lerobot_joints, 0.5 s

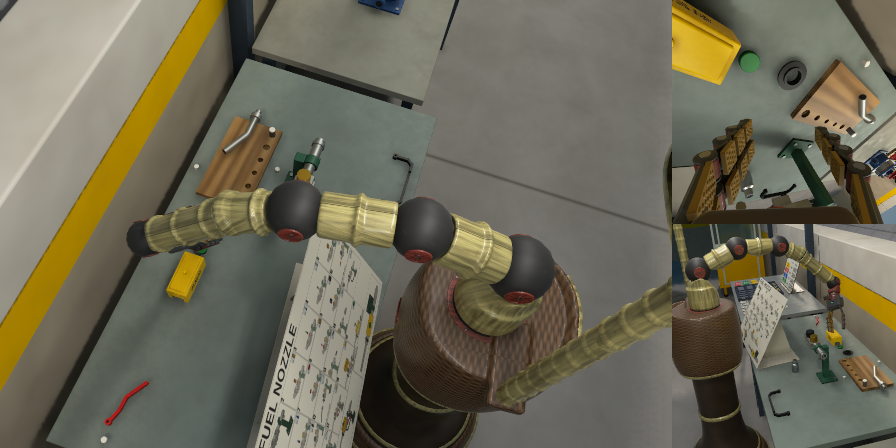R joints -4 69 15 50 -38 69 -5, 738 -109 142, -22 -59 -78, 55 -73 40, 73. Torso joints 424. Base. Camera 374 526 1556, 2 -46 -89, -97 -23 9
{"j1.pos": -3.9, "j2.pos": 68.7, "j3.pos": 15.0, "j4.pos": 50.1, "j5.pos": -37.6, "j6.pos": 68.9, "j7.pos": -5.1, "grip.pos": 55, "t1.pos": 424.4, "forward.pos": 0.0, "left.pos": 0.0, "turn_left.pos": 0.0}

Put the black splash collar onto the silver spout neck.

{"j1.pos": 10.2, "j2.pos": 67.4, "j3.pos": 17.0, "j4.pos": 49.7, "j5.pos": -9.6, "j6.pos": 47.4, "j7.pos": -2.0, "grip.pos": 55, "t1.pos": 424.4, "forward.pos": 0.0, "left.pos": 0.0, "turn_left.pos": 0.0}
